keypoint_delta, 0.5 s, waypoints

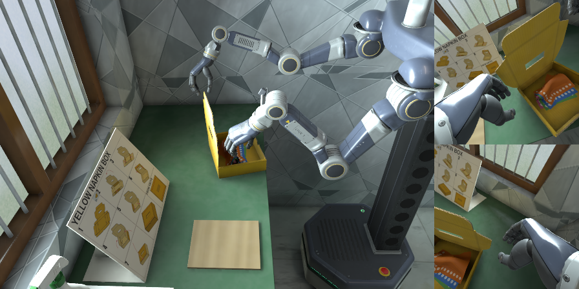R -98 700 1251, 14 94 -32, -99 11 -11, 28, tips 15 25 124, 21 68 125, 4 68 126, -13 69 121, -28 71 110. L 40 747 930, 5 97 24, 100 -5 0, 30, tips 15 -24 124, 21 -69 125, 4 -70 125, -12 -69 121, -27 -71 109. Base. Camera 1730, -4 62 79, 100 6 0

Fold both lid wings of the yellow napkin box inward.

R500500499495500500504499501t500500500i500499500m500499499r500500500l500500500 L446461452490489535502494516t500498501i500501500m500502500r500500500l500500500 B500500500
